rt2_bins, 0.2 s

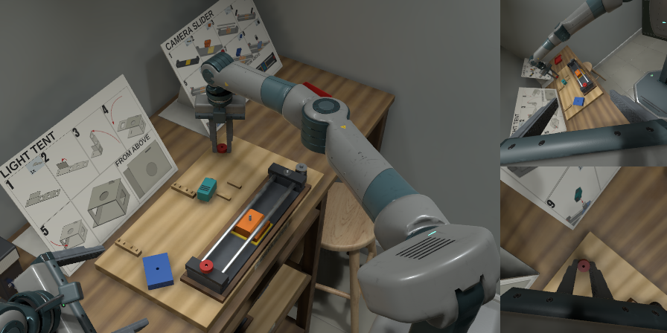R 697 -656 841, 0 0 -100, -91 -40 0, 28. L 528 17 1153, -8 -78 -62, -81 41 -41, 128. Base. Camera 92 439 1983, 31 -65 -70, -90 -43 0

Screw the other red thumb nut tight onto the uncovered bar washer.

0 126 129 140 128 128 133 255 128 128 128 128 128 128 0 128 128 128
